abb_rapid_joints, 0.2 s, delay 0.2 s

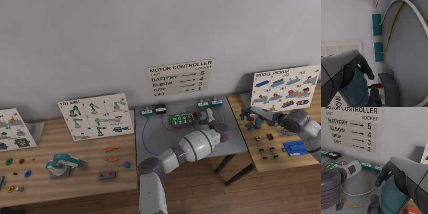R joints 21 62 -17 118 65 -52 36, 591 -291 179, -3 45 -89, 100 8 1, 11, tips 24 36 133, 26 81 135, 9 55 93. L joints 60 9 -79 81 -22 -86 28, 755 -61 54, 47 72 -51, -86 49 -10, 12, tips 24 -36 133, 26 -81 135, 9 -54 93. Torso joints 542. Base. Camera 186 162 1077, 55 0 -83, -12 -99 -8
T_ROB_R: MoveAbsJ [21.4,62.1,-16.6,118.0,65.2,-51.9,36.1], vmax, fine, tool0;
T_ROB_R: g_MoveTo 11.2;
T_ROB_R: Set_thumb [23.9,36.0,132.9];
T_ROB_R: Set_index [25.9,80.7,135.3];
T_ROB_R: Set_middle [8.8,54.7,93.1];
T_ROB_L: MoveAbsJ [59.7,8.7,-79.4,81.1,-22.4,-85.8,27.6], vmax, fine, tool0;
T_ROB_L: g_MoveTo 11.6;
T_ROB_L: Set_thumb [24.2,-35.6,133.4];
T_ROB_L: Set_index [26.1,-80.6,134.9];
T_ROB_L: Set_middle [8.7,-54.4,92.6];
Set_torso [541.6];
Set_base [0.0,0.0,0.0];

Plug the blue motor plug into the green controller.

T_ROB_R: MoveAbsJ [21.3,62.1,-16.7,117.9,65.2,-51.8,36.0], vmax, fine, tool0;
T_ROB_R: Set_index [26.2,81.5,135.1];
T_ROB_R: Set_middle [8.8,54.7,93.3];
T_ROB_L: MoveAbsJ [59.6,7.8,-75.3,87.4,-17.8,-90.0,28.4], vmax, fine, tool0;
T_ROB_L: g_MoveTo 10.8;
T_ROB_L: Set_thumb [23.9,-36.2,133.5];
T_ROB_L: Set_index [26.2,-80.8,134.9];
T_ROB_L: Set_middle [8.7,-54.5,92.8];
